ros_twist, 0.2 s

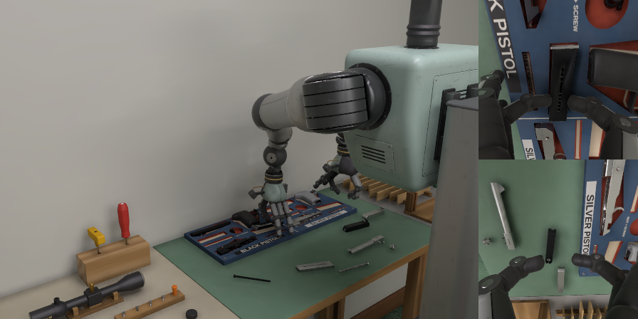R 427 -243 124, 0 -1 -100, 100 3 0, 34, tips 0 -27 129, 23 102 129, 0 25 131, -23 103 129. L 562 -47 32, -3 7 -100, 99 -12 -4, 19, tips 0 21 129, 23 -79 145, 0 -16 131, -23 -82 144. Base. Camera -517 913 739, 75 -58 -32, -61 -79 0

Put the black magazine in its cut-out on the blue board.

right_twist: {linear: {x: 0.000, y: 0.000, z: 0.000}, angular: {x: 0.00, y: 0.00, z: 0.00}}
right_gripper: {position: 0.034}
right_thumb: {thumb_x: 0.000, thumb_y: 0.000, thumb_z: 0.000}
right_index: {index_x: 0.000, index_y: 0.000, index_z: 0.000}
right_middle: {middle_x: 0.000, middle_y: 0.000, middle_z: 0.000}
right_ring: {ring_x: 0.000, ring_y: 0.000, ring_z: 0.000}
left_twist: {linear: {x: -0.004, y: 0.006, z: -0.020}, angular: {x: 0.00, y: 0.00, z: 0.00}}
left_gripper: {position: 0.005}
left_thumb: {thumb_x: 0.000, thumb_y: 0.000, thumb_z: 0.000}
left_index: {index_x: 0.000, index_y: 0.000, index_z: 0.000}
left_middle: {middle_x: 0.000, middle_y: 0.000, middle_z: 0.000}
left_ring: {ring_x: 0.000, ring_y: 0.000, ring_z: 0.000}
cmd_vel: {linear: {x: 0.000, y: 0.000}, angular: {z: 0.00}}
